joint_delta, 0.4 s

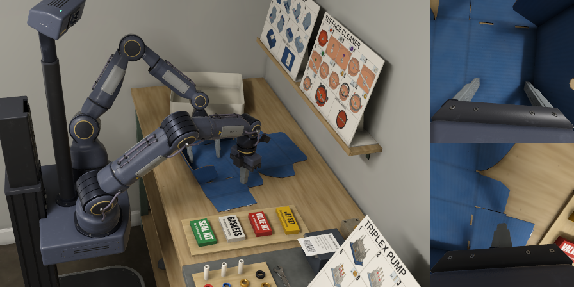R joints -8 49 11 68 -29 72 1, 580 -111 907, 0 0 -100, 43 -90 0, 0. L joints -8 36 -2 97 1 45 -79, 493 101 877, 4 -34 -94, -99 -10 0, 100. Torso joints 459. Base. Camera -1 -1622 2102, 25 80 -54, 96 -27 4

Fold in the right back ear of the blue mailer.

R498590456360531526629501 L502509499503499489498500 B500500500
